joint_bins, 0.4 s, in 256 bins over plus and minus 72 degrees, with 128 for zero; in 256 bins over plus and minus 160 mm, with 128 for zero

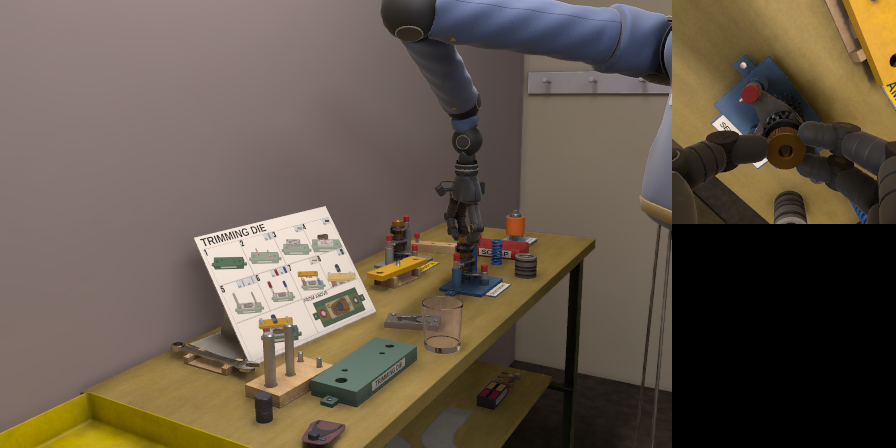R joints 102 -8 118 131 60 -9 -132, 450 -535 123, 0 -3 -100, 24 -97 3, 23, tips 0 -24 158, 15 21 160, -15 22 160. Torso joints 875. Base. Camera 791 1246 573, 0 -98 -22, -100 1 -3

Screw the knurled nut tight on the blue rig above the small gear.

128 128 128 128 128 128 128 14 128 128 128 128 128 128 128 128 128 128 128 128 128
